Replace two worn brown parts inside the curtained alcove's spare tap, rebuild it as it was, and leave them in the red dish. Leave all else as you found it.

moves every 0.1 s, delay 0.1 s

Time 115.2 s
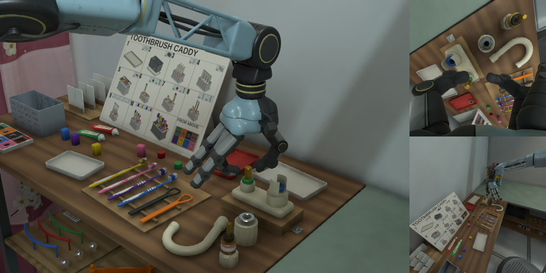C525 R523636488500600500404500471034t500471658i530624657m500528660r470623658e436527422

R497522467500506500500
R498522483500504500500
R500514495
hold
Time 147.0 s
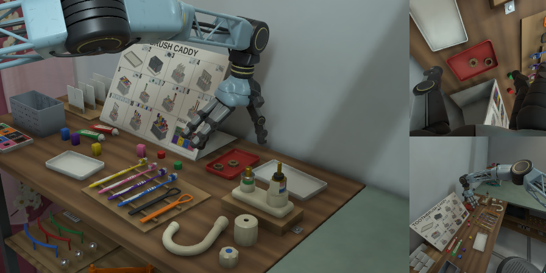C525 R517648556490599495411488455152t500410676i530625657m500587678r470625657e451547475

R482495457501482499500t500510500m500491500
R483495451501477499500t500510500m500490500
R485495449501474499500t500509500m500490500
R489495448501472499500t500507499m500490499
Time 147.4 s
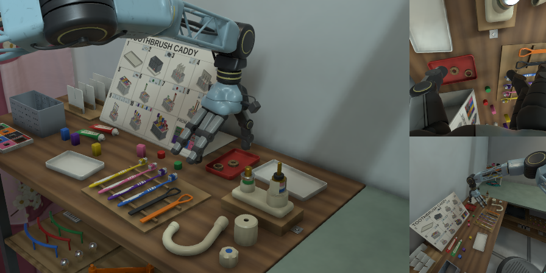C525 R510646537494600494429491430129t500422677i530625657m500574679r470625657e448537455

R494495447502471500500t500506499m500489499
R498496447502469500500t500506500m500489500e488497447
R502496446502469500500t500507500m500489500e487501448
R505497447502469500500t500508500m500489500
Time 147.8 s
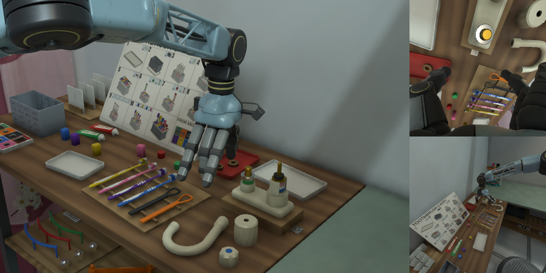C525 R509644515498600495466495406108t500429676i530625657m500561678r470625657e443535433

R509497448502470500500t500509500m500489500
R514498449502472500500t500509500m500489500
R517499450502474500500t500509500m500489500
R521501452502476500500t500509500m500489500
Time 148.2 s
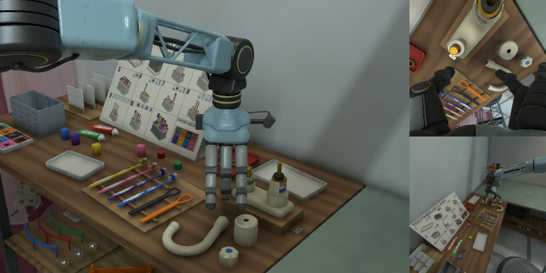C525 R513643494500600498506498400085t500439676i530625657m500547678r470625657e437537416

R522502456501479500500t500509500m500495500
R519505467501485500500t500509500m500495500
R514506479500490500500t500509500
R508505490500495500500t500510500
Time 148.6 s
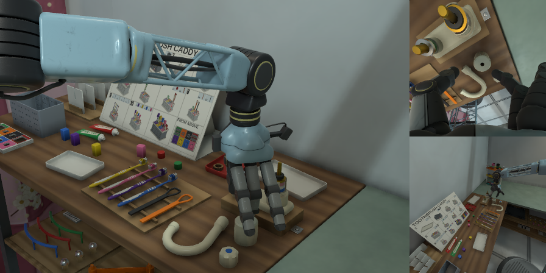C525 R521645480500600500529500404068t500449676i530625657m500541678r470625657e435543409

Rt500500499
Rt500503499i500498502m500492499r500498502
Rt500501500i500500499m500499500r500501500
Rt500505500m500502500
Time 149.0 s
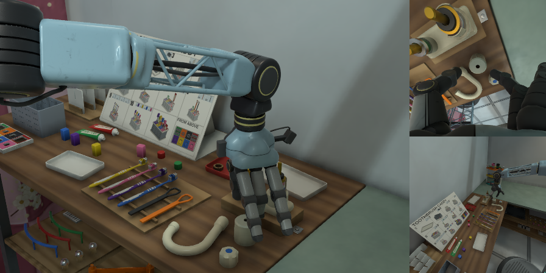C525 R522645479500600500531500405060t500453676i530624658m500536678r470624657e435543409

R500502500t500505500i500501499
R500511500t500502500i500503498m500498500
R500522500t500506499i500501499m500488498r500497502
R500526500t500502500i500502498m500501500r500500499
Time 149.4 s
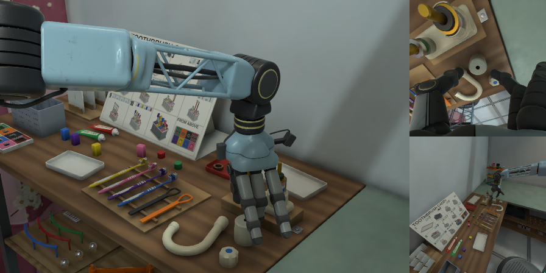C525 R522650479500600500531500405055t500457676i530623659m500535677r470623659e436546409

R500523500i500502498r500503497
R500513500m500507501r500505496
R500505500
Rr500504497
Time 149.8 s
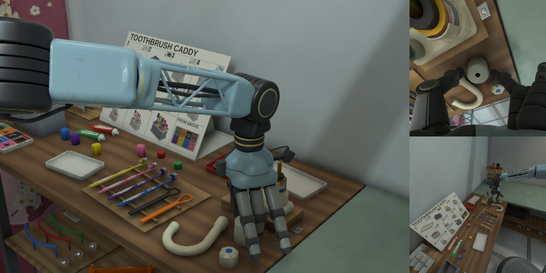C525 R522656479500600500531500405057t500458676i530624657m500539678r470623658e437549409

hold
Rt500501500m500499500
Rt500505500m500495500
hold
Rt500505500m500495500
Rt500505500m500496500
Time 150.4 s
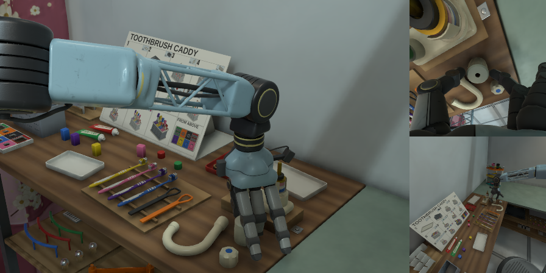C525 R522656479500600500531500405050t500462676i530625657m500535678r470624658e437549409

Rt500505500m500496500
Rt500500501m500500501
Rt500511497i500497503m500482495r500499501
Rt500523492i500493506m500464486r500495504
Rt500533487i500493506m500452477r500492507
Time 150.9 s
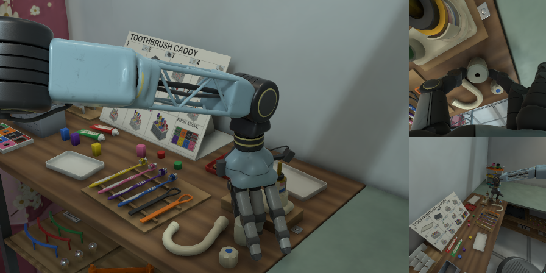C525 R522656479500600500531500405042t500465676i530622659m500531678r470622659e437549409

Ri500492506r500492506
Rt500533488i500492506m500452477r500492506
Ri500492506r500492506
Ri500492505r500497502
